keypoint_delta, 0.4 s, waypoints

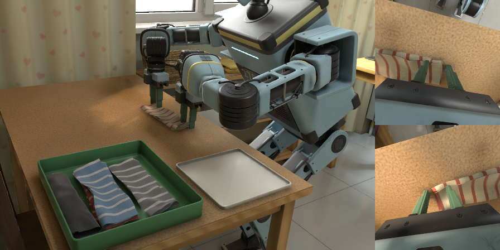R -94 490 1332, 2 100 -6, 51 -6 -86, 42. L 24 488 1153, -3 100 4, 52 5 -86, 42. Base. Camera 506, 2 40 92, 100 -5 0

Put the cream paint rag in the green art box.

R500505500 L500504501501500500501500500
